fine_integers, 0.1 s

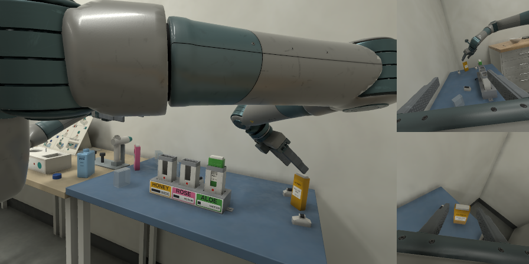R 703 -528 936, 47 -63 -62, -81 -59 0, 72. L 703 146 1040, 3 -100 -9, -99 -2 -10, 128. Base. Camera -88 -473 1130, 92 35 -14, 37 -93 7
70273,-52802,93560,22477,-11380,10931,7216,70251,14642,103967,12444,-13340,12573,12800,0,0,0

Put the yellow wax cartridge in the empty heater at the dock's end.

71573,-54486,90949,22448,-11379,10931,7216,70255,14648,103961,12437,-13340,12587,12800,1,0,0
